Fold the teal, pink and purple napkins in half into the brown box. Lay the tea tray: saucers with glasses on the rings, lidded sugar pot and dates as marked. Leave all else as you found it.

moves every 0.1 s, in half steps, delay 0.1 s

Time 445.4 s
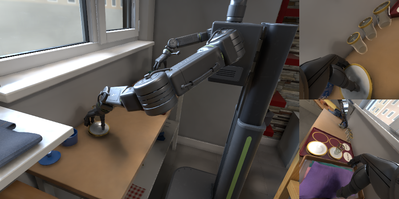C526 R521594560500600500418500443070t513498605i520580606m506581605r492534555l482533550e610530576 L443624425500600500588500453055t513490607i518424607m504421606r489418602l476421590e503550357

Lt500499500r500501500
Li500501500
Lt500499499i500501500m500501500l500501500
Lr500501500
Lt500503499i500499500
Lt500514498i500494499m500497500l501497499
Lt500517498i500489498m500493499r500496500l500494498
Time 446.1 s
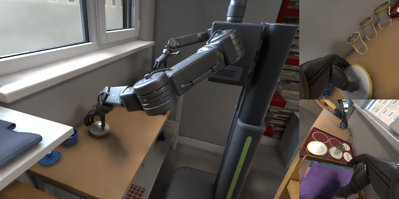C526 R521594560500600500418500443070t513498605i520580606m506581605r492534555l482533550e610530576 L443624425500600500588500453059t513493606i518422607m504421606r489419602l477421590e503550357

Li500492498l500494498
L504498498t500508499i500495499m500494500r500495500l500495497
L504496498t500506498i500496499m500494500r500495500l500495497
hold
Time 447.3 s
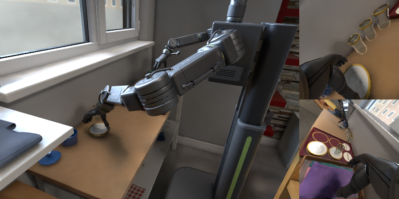C526 R521594560500600500418500443070t513498605i520580606m506581605r492534555l482533550e610530576 L444622425500600500588500453081t513521597i518400598m503400598r489399595l476403578e504550356

hold
Lt500502499i500498499
Ll500499499
hold
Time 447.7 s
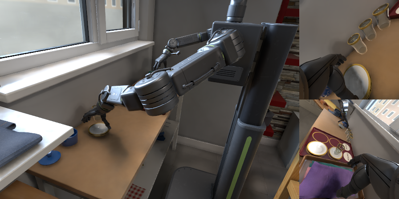C526 R521594560500600500418500443070t513498605i520580606m506581605r492534555l482533550e610530576 L444622425500600500588500453081t513524595i518398596m503397597r489397594l476400576e504550356

hold
L504502498m500501500l500500501
L504504498502500501500t500499501r500502501l500501501
L505510496503500502500t500496502i500502501
L508514496t500498501m500501501r500502501l500501501
L509518495504502505500m500500501
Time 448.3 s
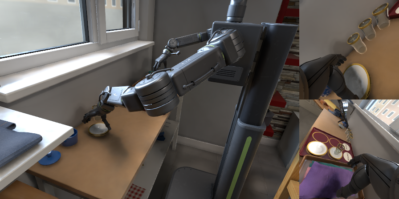C526 R521594560500600500418500443070t513498605i520580606m506581605r492534555l482533550e610530576 L444623425499600501588501453081t513521597i518399597m503398597r489399595l476402578e504550356

L509520495t500496502i500502501m500501500r500501501l500501500
L506516495t500499501i500500501
L505512496503500502500t500498501i500501501m500502501
L504508498t500502500
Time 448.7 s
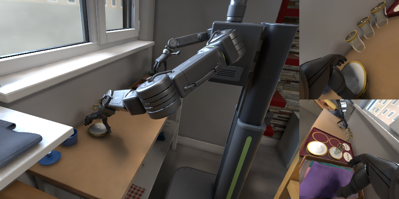C526 R521594560500600500418500443070t513498605i520580606m506581605r492534555l482533550e610530576 L445626424497600502588503452081t513519598i518400598m503399598r489399596l477405581e505552355

Lt500499501i500502501m500499500
Lt500494503i500504502m500501500
Lt500501499i500500501m500501501
Li500499499m500501501
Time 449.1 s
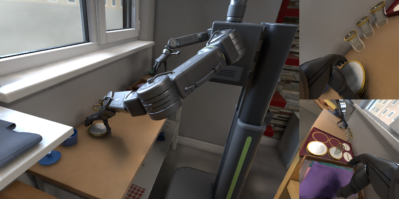C526 R521594560500600500418500443070t513498605i520580606m506581605r492534555l482533550e610530576 L445627424497600503588504453081t512517600i518402599m503400599r489399596l477405581e506552355

Lt500504498
Lt500499501i500503502m500502502r500504502l499501501
Lt500498501i500502501m500501500
Lt500494502i500504502m500501500
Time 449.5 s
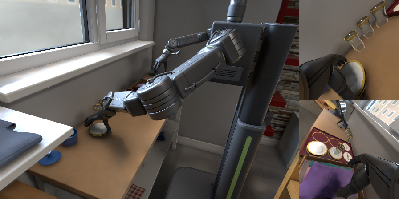C526 R521594560500600500418500443070t513498605i520580606m506581605r492534555l482533550e610530576 L445627424497600503588504453081t512519599i518403600m503402600r489402598l476406582e506552355

Lt500499500i500501500
Lt500498501i500502501m500501501
Lt500495502i500504502m500503501
Lt500492503i500505502m500503501
Lt500502499i500498499m500499500
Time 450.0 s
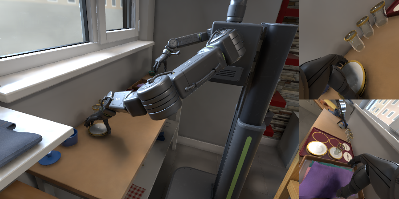C526 R521594560500600500418500443070t513498605i520580606m506581605r492534555l482533550e610530576 L445627424497600503588504453081t512513601i518408602m503404601r489403598l476406582e506552355

Lt500499500i500498499m500499500r500505503l500504503
Lt500495502i500501501m500501501
Lt500491503i500504502m500503501
hold
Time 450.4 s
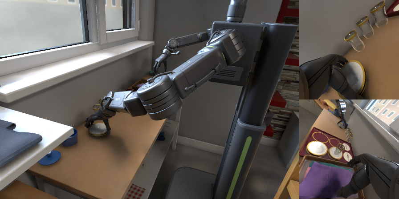C526 R521594560500600500418500443070t513498605i520580606m506581605r492534555l482533550e610530576 L445627424497600503588504453081t512511602i518407602m503405601r489408601l476410584e506552355

Lt500493502i500504501m500502501r500502501l500502501
Lm500502501
Lt500493502i500504502
Li500504502m500502501
Lt500492502i499505502m500502501r500501500
L501500498i499506502m500503501r500502500l500501501
Lt500491502
Lr500503501
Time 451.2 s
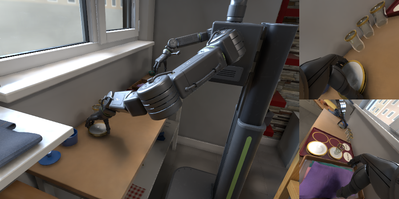C526 R521594560500600500418500443070t513498605i520580606m506581605r492534555l482533550e610530576 L445627424497600503588504453081t513510603i518408602m503407603r489410602l476412586e506552355

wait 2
L501498498
L501496498
L501492498499500502500
L501490498
L501488498
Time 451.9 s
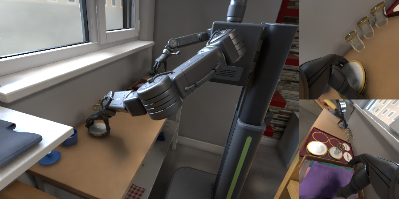C526 R521594560500600500418500443070t513498605i520580606m506581605r492534555l482533550e610530576 L445626424497600502588504452081t513510603i518408603m503407603r489411602l476413586e506552355

L501486498
L501486498
L501486498t498491502r501502501
L501486498
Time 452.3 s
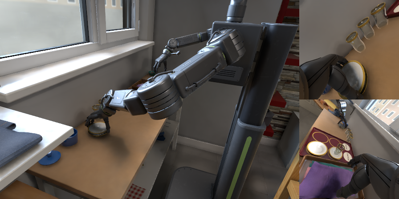C526 R521594560500600500418500443070t513498605i520580606m506581605r492534555l482533550e610530576 L445624424496600502588504453081t513510603i518408603m503407603r489410602l476413586e506551354

hold
L501492498
hold
hold
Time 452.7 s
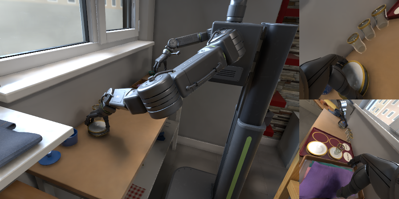C526 R521594560500600500418500443070t513498605i520580606m506581605r492534555l482533550e610530576 L445623424496600502588504453081t512510603i518408603m503407603r490410602l476413586e506551354

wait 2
L503496500499498502500t501491502
L506492499
L509490502
L516488505
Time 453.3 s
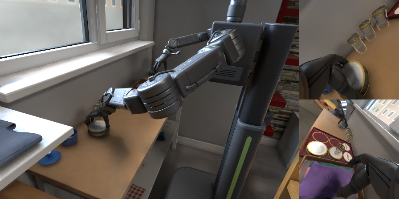C526 R521594560500600500418500443070t513498605i520580606m506581605r492534555l482533550e610530576 L445622424496600502588505453081t513510603i518408603m503407603r490410602l476413586e506550354

L525488510
L536490515
L547494524
L553496529
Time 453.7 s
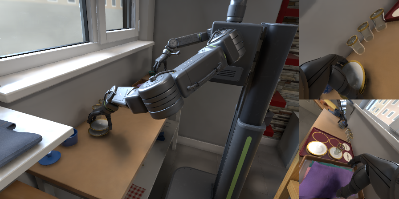C526 R521594560500600500418500443070t513498605i520580606m506581605r492534555l482533550e610530576 L449621426496600501588505453081t513510603i518408602m503407603r490410602l476413586e507551353

L557496534t498492502m501502501r500502501
L555498537
L552498543
L547498547501500498500t500486504i500510504m500507503l501503502
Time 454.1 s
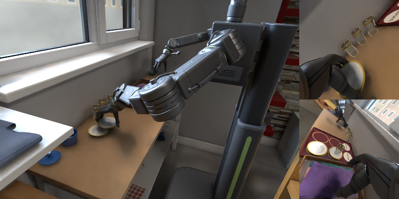C526 R521594560500600500418500443070t513498605i520580606m506581605r492534555l482533550e610530576 L457621431495600501588505453081t512510603i518408603m504406603r489410603l476413586e507553354

L542498553e485518529
L538498555500500497500
L537498559i499508503m501505501r500502500
L535498560t501489502i499507502m500506500l500502501
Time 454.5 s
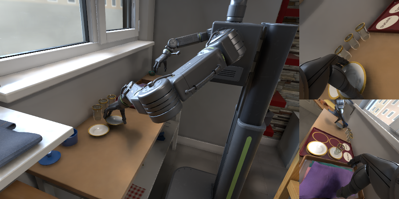C526 R521594560500600500418500443070t513498605i520580606m506581605r492534555l482533550e610530576 L464621439496600501588504453075t512502606i518416606m504412606r489412603l477416588e505556358

L535498560t501495501r500500499
L533500559500500497500t500508498i500496499m499501500l499500500
L525500542t500506498i501498499m500504500r500503499l500502501
Lt500505498m500505500r500504500
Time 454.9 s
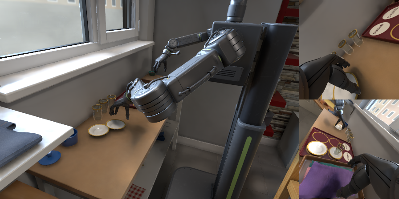C526 R521594560500600500418500443070t513498605i520580606m506581605r492534555l482533550e610530576 L469621448497600501588503453070t512499606i517417606m503415605r489412602l476417589e503560364

Lt500500499i500501499r500505500
L503498502t500498499i500502499m500505500r500505500l500504501
Lt500496500i500503500m500505500r500505500l500504502
Lt500496500i500505500m500505500r500505500
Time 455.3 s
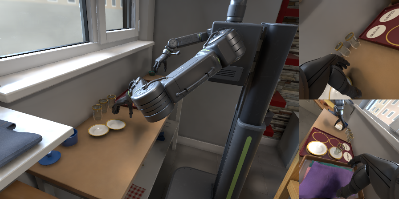C526 R521594560500600500418500443070t513498605i520580606m506581605r492534555l482533550e610530576 L470621451498600501588502453067t513500604i518420605m503422605r489419602l477422590e503561365

Lt500495500i500505500m500505500r500505500l500506501
Lt500496500m500505500r500505500l500507501
Lt500496500i500504500m500505500r500505500l500506500
Lt500496500i500505500m500505500r500505500l500505500
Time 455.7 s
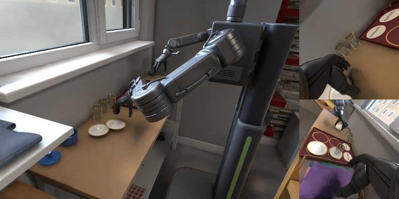C526 R521594560500600500418500443070t513498605i520580606m506581605r492534555l482533550e610530576 L470621451498600501588502453055t513494605i518425605m504429605r490426602l477430592e503561366

Lt500496500i500505500m500505500r500505500l500505500
Lt500496500i500505500m500505500r500505500l500506500
Lt500496500i500505500m500505500r500505500l500505500
Lt500496500i500505500m500505500r500505500l500505500
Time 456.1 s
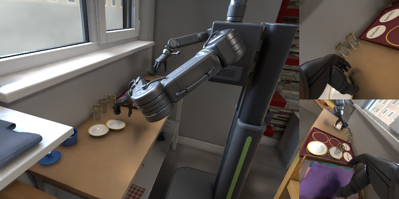C526 R521594560500600500418500443070t513498605i520580606m506581605r492534555l482533550e610530576 L470621451498600501588502453044t513489605i518432605m504435605r490432602l477436592e503561366

Lt500496500i500505500m500505500r500505500l500505500
Lt500496500i500505500m500505500r500505500l500505500
Lt500496500i500505500m500505500r500505500l500505500
Lt500495500i500505500m500505500r500505500l500505500
